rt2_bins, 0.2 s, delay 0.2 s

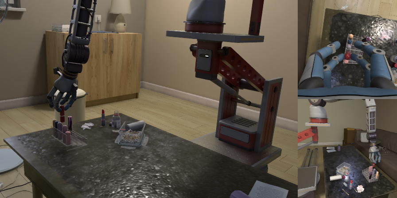R 772 -326 585, 9 -41 -91, -98 -20 -1, 33, tips 18 -25 147, 18 25 146, -18 14 145, -18 -14 145. Base. Camera 1303 753 938, -67 -69 -26, -73 69 5

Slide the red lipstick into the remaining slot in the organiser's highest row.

0 128 129 120 128 128 128 187 128 128 128 128 128 128 128 128 128 128 128 128 128 128 128
